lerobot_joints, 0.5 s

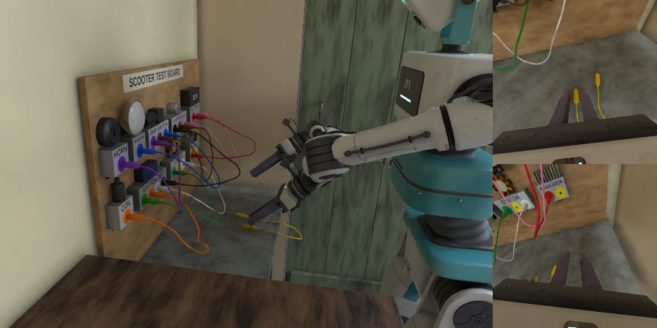R joints -4 31 1 115 31 -56 31, 535 -312 863, 77 14 -62, -13 -92 -37, 25. L joints 67 -12 -117 74 22 -73 110, 511 -120 781, 74 -5 -67, -8 -100 -1, 23. Torso joints 392. Base. Camera 372 908 1320, 15 -93 -33, -98 -17 3
{"right_j1.pos": -4.2, "right_j2.pos": 31.4, "right_j3.pos": 0.7, "right_j4.pos": 115.1, "right_j5.pos": 30.9, "right_j6.pos": -56.2, "right_j7.pos": 30.9, "right_grip.pos": 20, "left_j1.pos": 67.2, "left_j2.pos": -11.8, "left_j3.pos": -117.0, "left_j4.pos": 73.6, "left_j5.pos": 22.0, "left_j6.pos": -73.4, "left_j7.pos": 109.8, "left_grip.pos": 18, "t1.pos": 391.8, "forward.pos": 0.0, "left.pos": 0.0, "turn_left.pos": 0.0}

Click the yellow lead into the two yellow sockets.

{"right_j1.pos": -4.2, "right_j2.pos": 31.3, "right_j3.pos": 0.7, "right_j4.pos": 115.2, "right_j5.pos": 30.8, "right_j6.pos": -56.3, "right_j7.pos": 30.9, "right_grip.pos": 20, "left_j1.pos": 67.2, "left_j2.pos": -10.2, "left_j3.pos": -117.8, "left_j4.pos": 73.8, "left_j5.pos": 20.9, "left_j6.pos": -69.2, "left_j7.pos": 108.1, "left_grip.pos": 18, "t1.pos": 391.7, "forward.pos": 0.0, "left.pos": 0.0, "turn_left.pos": 0.0}
